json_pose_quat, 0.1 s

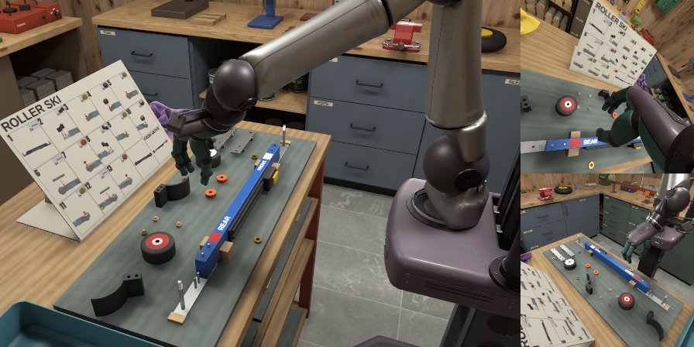R 527 155 206, -1 0 -100, 90 -43 -1, 37, tips 15 21 124, 24 72 125, 7 73 125, -10 40 66, -21 39 60. Base. Camera 176 784 676, 27 -79 -55, -94 -33 1
{"arm": {"position": [0.527, 0.155, 0.206], "rotation": [0.002, -0.846, -0.533, 0.004], "gripper": 0.037, "thumb": [0.015, 0.021, 0.124], "index": [0.024, 0.072, 0.125], "middle": [0.007, 0.073, 0.125], "ring": [-0.010, 0.040, 0.066], "little": [-0.021, 0.039, 0.060]}, "base": [0.000, 0.000, 0.000]}

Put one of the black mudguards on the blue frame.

{"arm": {"position": [0.548, 0.211, 0.167], "rotation": [0.001, -0.897, -0.441, 0.001], "gripper": 0.034, "thumb": [0.015, 0.023, 0.124], "index": [0.024, 0.070, 0.125], "middle": [0.007, 0.071, 0.125], "ring": [-0.010, 0.041, 0.067], "little": [-0.021, 0.039, 0.059]}}
